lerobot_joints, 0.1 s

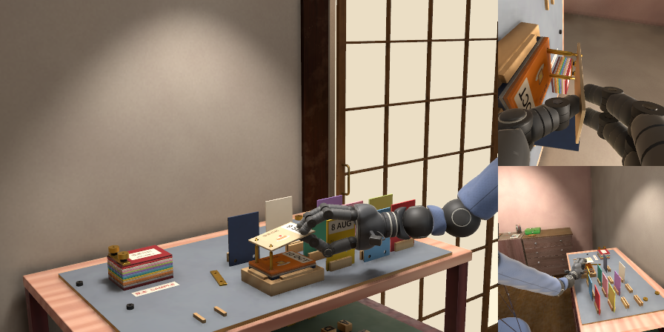R joints 78 118 -127 122 36 19 66, 481 -666 125, 97 25 -4, 2 8 100, 0, tips 0 -11 176, 15 10 178, -15 10 178. Torso joints 620. Base. Camera 377 673 552, 17 -97 -20, -99 -17 -2
{"j1.pos": 77.8, "j2.pos": 118.4, "j3.pos": -126.7, "j4.pos": 121.6, "j5.pos": 36.3, "j6.pos": 18.7, "j7.pos": 66.1, "grip.pos": 0, "thumb_x.pos": 0.0, "thumb_y.pos": -10.6, "thumb_z.pos": 175.8, "index_x.pos": 15.2, "index_y.pos": 9.7, "index_z.pos": 177.8, "middle_x.pos": -15.2, "middle_y.pos": 9.8, "middle_z.pos": 177.8, "t1.pos": 619.7, "forward.pos": 0.0, "left.pos": 0.0, "turn_left.pos": 0.0}

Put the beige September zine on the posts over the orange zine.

{"j1.pos": 77.9, "j2.pos": 117.4, "j3.pos": -128.1, "j4.pos": 120.9, "j5.pos": 37.1, "j6.pos": 18.5, "j7.pos": 65.3, "grip.pos": 0, "thumb_x.pos": 0.0, "thumb_y.pos": 10.2, "thumb_z.pos": 165.2, "index_x.pos": 15.2, "index_y.pos": -8.2, "index_z.pos": 168.9, "middle_x.pos": -15.2, "middle_y.pos": -7.2, "middle_z.pos": 169.7, "t1.pos": 619.9, "forward.pos": -0.1, "left.pos": 0.0, "turn_left.pos": 0.0}
